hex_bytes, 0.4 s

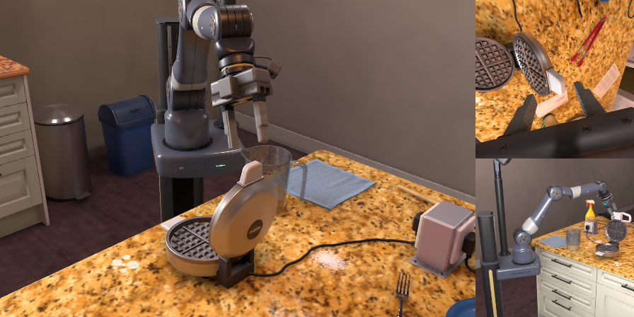R 26 373 877, 15 85 -51, 74 -44 -50, 60. Camera 682, 1 43 90, 100 -2 0

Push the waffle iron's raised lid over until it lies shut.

7F68178168157F280B73F
